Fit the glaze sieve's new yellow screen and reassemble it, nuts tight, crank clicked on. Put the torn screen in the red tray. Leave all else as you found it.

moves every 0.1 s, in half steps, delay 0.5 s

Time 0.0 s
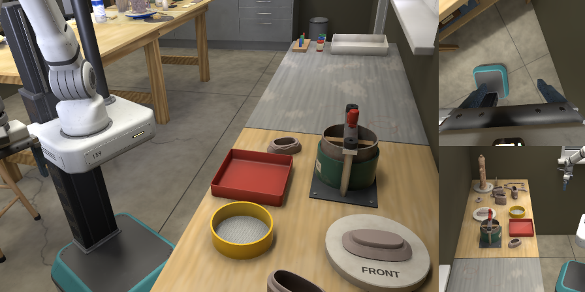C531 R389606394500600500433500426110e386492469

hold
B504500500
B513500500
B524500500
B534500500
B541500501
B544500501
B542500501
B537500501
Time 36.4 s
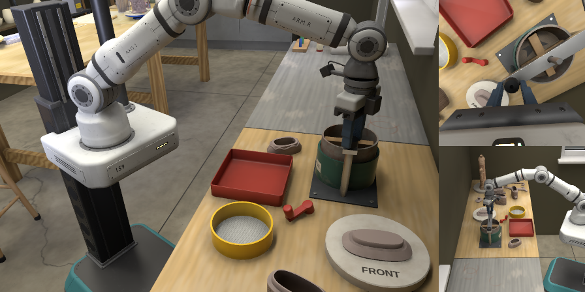C531 R570609427500600501580500560040e485528457

R499498501500616500500
R500498500501616499500
R500500500501616499500
R500500500500616500500
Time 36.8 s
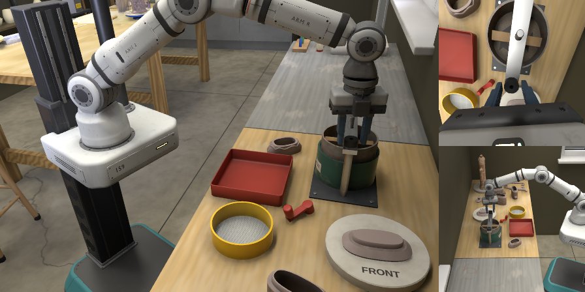C531 R570609427500600500598500480041e484528457

R500500500500616500500
R500500500500616500500
R500500500501618499500
R500498500501616499500
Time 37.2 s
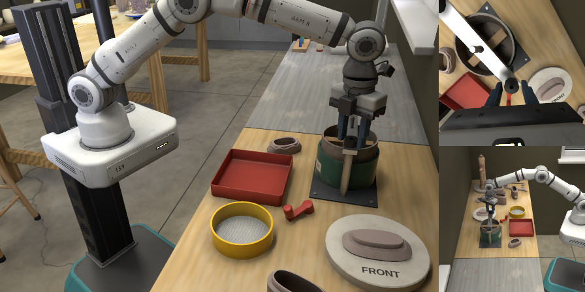C531 R570609427500600500551500414041e484528457

R500498500500616500500
R499498501500616500500
R499500501501616499500
R500500500501608499480
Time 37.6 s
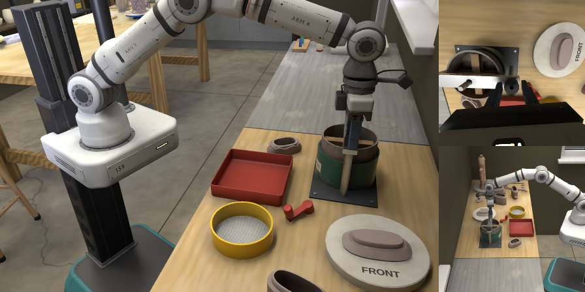C531 R570609427500600500470500405041e484528457

R499500499500570500500
R500500500500520500500
R501500501500458500500
R501500501500410500500
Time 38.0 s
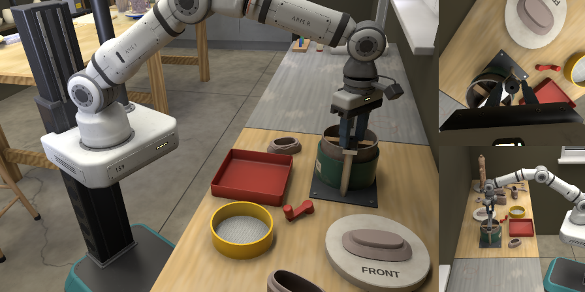C531 R570609427500600500409500459041e485528457

R500500500500388500500
R500500500500384500500
R499500501500384500500
R499500501499384501500
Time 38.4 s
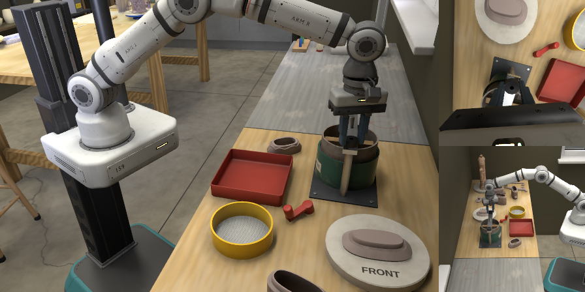C531 R570609427500600500400500494031e484528457

R497500500499384501500
R497500500500384500500
R499500499499384501500
R499500499499382501500
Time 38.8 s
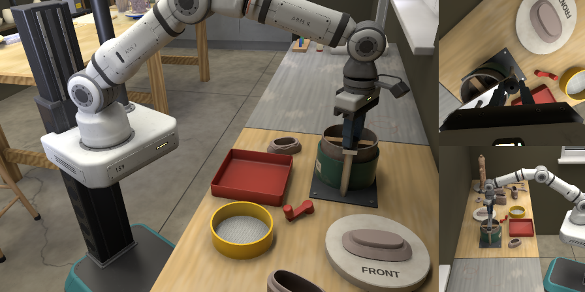C531 R570609427500600500434500425031e484528457

R499500499500382500500
R497500497497384500500
R497500497497384500500
R499500496497384500500
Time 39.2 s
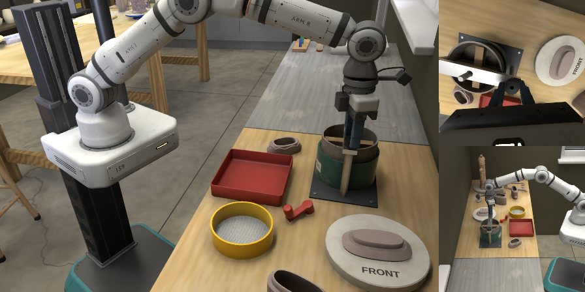C531 R570609427500600500511500401031e484528457

R499500496499384499500
R499500496499384499500
R500500497499384499500
R502500496499384499500
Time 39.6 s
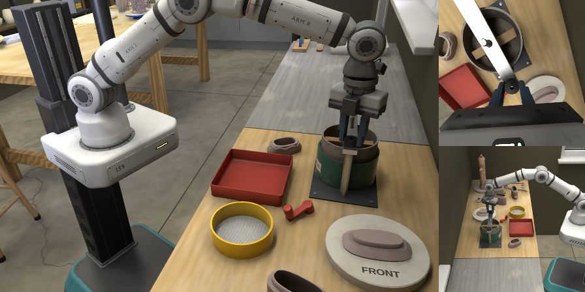C531 R570609428500600500582500442031e485528457

R500500497499384499500
R500498497499390499500
R501496499499430499500
R501494499499472499500
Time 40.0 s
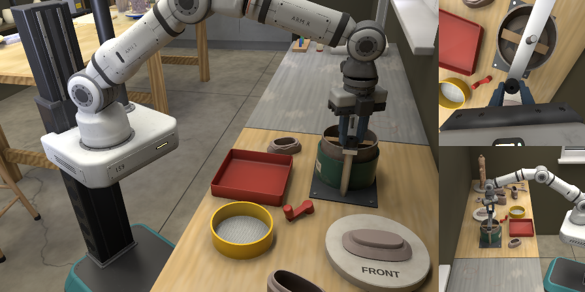C531 R570609428500600501598500522031e485528457

R501494499
hold
hold
R501488499
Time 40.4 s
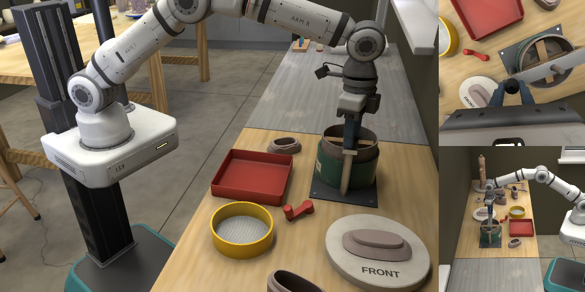C531 R570609427500600501553500585031e484528457

R501478499500504500500
R501470499500512500500
R499468501500524500500
R495464512500540500500
R487464528500554500500
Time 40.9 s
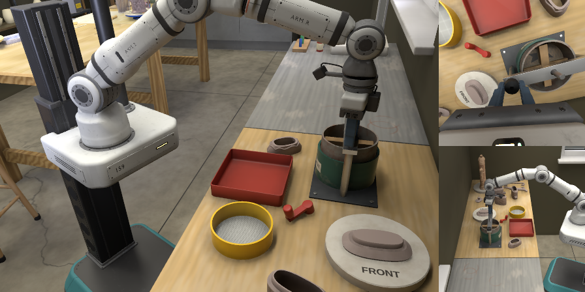C531 R570608427500600500549500587031e484527457

R476482551500564500500
R468504572500572500500
R458520594500582500500
R452526608501594501500
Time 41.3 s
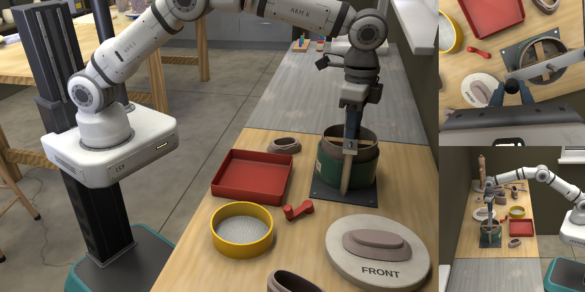C531 R570602427500600500559500581031e483526457

R447528615501600501500
R447528618500602500500
R447530618500602500500
R447528618503604500500
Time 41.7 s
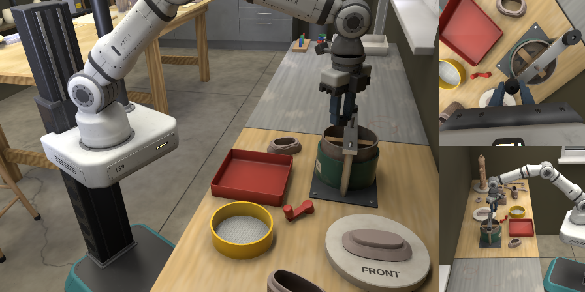C531 R565600439500600500590500544031e479519462

R447528618503604500500
R447530618501604501500
R448534616501604501500
R450538609501606499500
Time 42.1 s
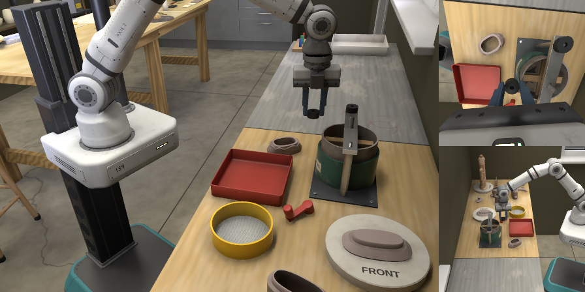C531 R554606463500600499597500474031e471509474

R458554594501608499500
R466572576503608500500
R479590548501602501500
R489596526501594501500
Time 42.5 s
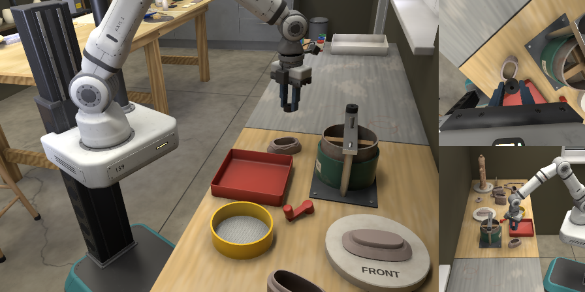C531 R543613488500600499554500416031e465504484

R497588511501580499500
R497576503501564499500
R499554499500542500500
R500534500500526500500
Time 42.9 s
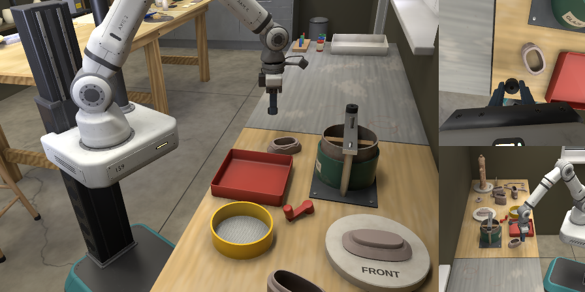C531 R534625506500600500480500402031e465504493

R503522500
R500520500
R500512500
R500504500500502500513
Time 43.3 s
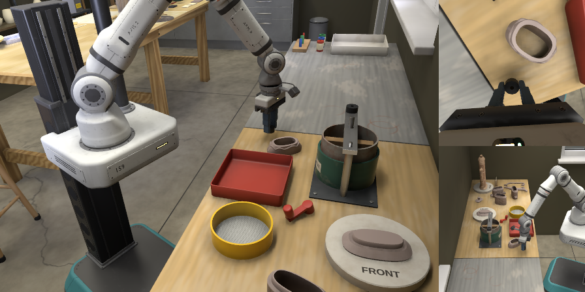C531 R533643508500600500433500426031e474512497

hold
hold
hold
hold
